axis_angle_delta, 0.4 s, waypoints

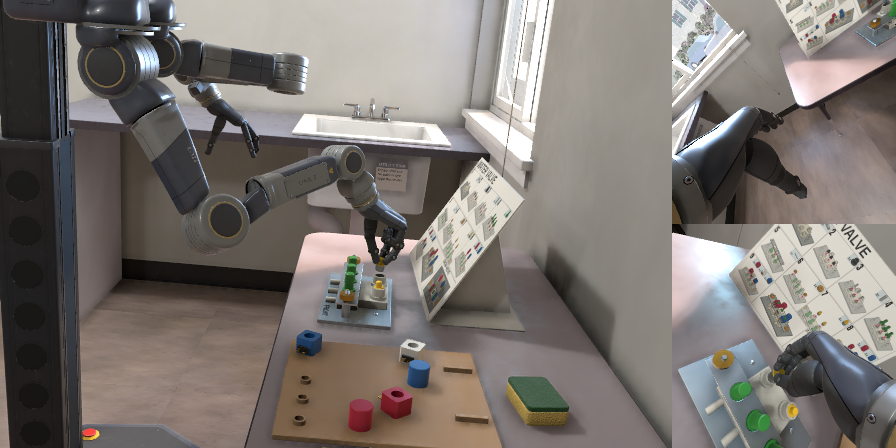R 575 -33 90, 0 0 -100, 95 32 0, 1, tips 16 39 124, 24 55 125, 6 56 126, -10 43 56, -22 42 51. L 244 438 205, 0 0 -100, -100 0 0, 96, tips 15 12 123, 21 -106 124, 4 -106 125, -13 -107 122, -28 -104 102. Base. Camera 305 -1387 556, 12 95 -28, 99 -10 8

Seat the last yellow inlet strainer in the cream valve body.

right position: 0.0 0.0 0.0; rotation: 0.81 -0.38 0.44 0.1; gripper: 0.0; thumb: -0.1 1.7 -0.7; index: -0.3 -0.8 -0.4; middle: 0.0 -1.0 -0.5; ring: 0.0 0.0 0.0; little: 0.0 0.0 0.0
left position: 0.0 0.0 0.0
base: 0.0 0.0 0.0
